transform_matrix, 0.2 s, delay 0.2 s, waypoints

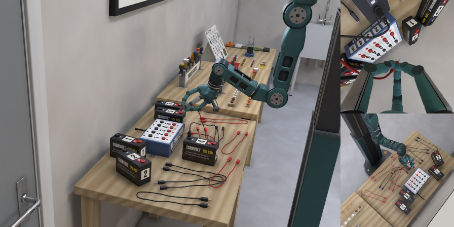R 481 36 227, 75 18 -64, 53 41 74, 3, tips 0 -14 152, 1 1 149, -13 7 152. Base. Camera 99 1633 888, 25 -89 -39, -95 -30 6
matrix: -0.399 0.532 0.747 0.481 0.892 0.414 0.181 0.036 -0.213 0.738 -0.640 0.227; gripper: 0.003; thumb: 0.000 -0.014 0.152; index: 0.001 0.001 0.149; middle: -0.013 0.007 0.152
base: 0.000 0.000 0.000

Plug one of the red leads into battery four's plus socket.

matrix: -0.651 0.148 0.745 0.399 0.371 0.918 0.142 0.101 -0.663 0.369 -0.652 0.235; gripper: 0.000; thumb: 0.000 -0.006 0.149; index: -0.004 -0.003 0.146; middle: -0.003 0.001 0.147
base: 0.000 0.000 -0.001
